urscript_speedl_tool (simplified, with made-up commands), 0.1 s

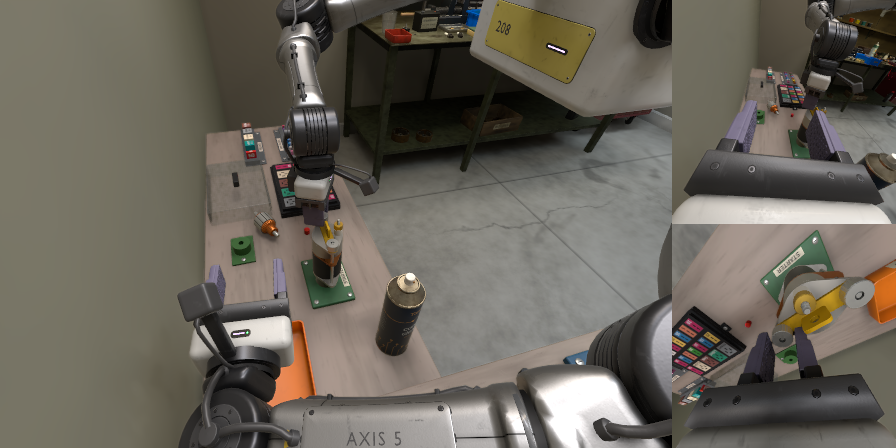R -28 423 476, 0 100 0, -18 0 -98, 28. L -98 322 240, -15 0 99, 99 0 15, 62. Base. Camera 591, 2 69 73, 100 -3 0

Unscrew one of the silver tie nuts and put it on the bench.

right: speedl(in_tool([0.005, -0.013, 0.000, 0.00, 0.00, 1.04]), a=5)
right: rq_move(158)
left: speedl(in_tool([0.000, 0.000, 0.000, 0.00, 0.00, 0.00]), a=5)
left: rq_move(87)
set_base([0.000, 0.000, 0.00])
